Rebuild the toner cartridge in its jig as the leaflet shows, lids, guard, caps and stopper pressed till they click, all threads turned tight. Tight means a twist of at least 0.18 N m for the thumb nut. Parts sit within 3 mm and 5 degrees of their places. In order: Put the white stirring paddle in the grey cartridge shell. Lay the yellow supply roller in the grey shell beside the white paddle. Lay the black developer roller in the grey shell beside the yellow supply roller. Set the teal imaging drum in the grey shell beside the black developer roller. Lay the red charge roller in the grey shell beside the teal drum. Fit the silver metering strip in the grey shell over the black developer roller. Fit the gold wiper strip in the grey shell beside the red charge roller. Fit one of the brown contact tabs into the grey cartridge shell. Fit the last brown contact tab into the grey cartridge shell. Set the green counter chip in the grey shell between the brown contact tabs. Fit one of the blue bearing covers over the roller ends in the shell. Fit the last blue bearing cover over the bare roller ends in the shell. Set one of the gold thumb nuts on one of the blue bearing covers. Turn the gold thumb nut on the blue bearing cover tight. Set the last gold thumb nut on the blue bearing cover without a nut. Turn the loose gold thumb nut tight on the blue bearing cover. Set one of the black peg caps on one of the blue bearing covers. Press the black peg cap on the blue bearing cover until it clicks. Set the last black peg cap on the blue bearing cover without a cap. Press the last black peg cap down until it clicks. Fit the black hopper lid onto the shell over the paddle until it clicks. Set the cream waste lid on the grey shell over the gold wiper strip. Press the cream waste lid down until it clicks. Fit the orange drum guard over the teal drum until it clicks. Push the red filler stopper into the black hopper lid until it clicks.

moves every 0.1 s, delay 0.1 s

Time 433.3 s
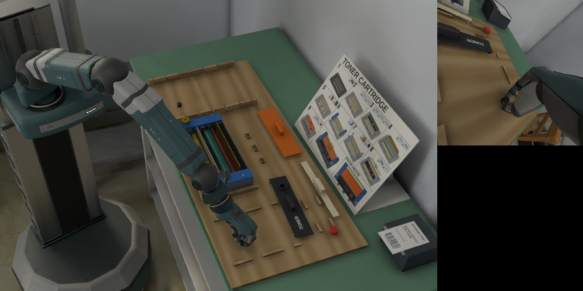C545 R520840495500600500581500442003t515533624i516559625m507544565e434740551

R500486527500496500500
R501486538500495500500
R502486545500494500500
R502486547501493501500
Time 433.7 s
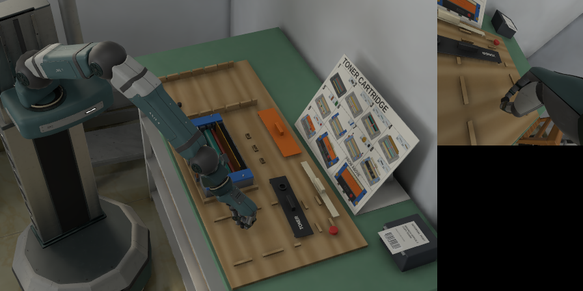C545 R520834508501600500585499447003t515533624i516559625m507544563e432731557

R502487548501493501500
R502487549501493500500
R502487549501493500500
R502487548501493501500
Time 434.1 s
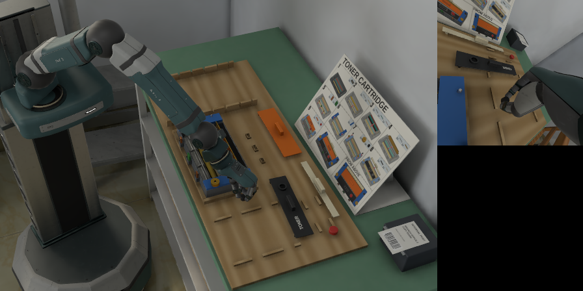C545 R521829525501600500589500455003t515533624i516559625m507544563e431721566

R502489545500493501500
R502492540500493501500
R501500528
R501507516501498500500
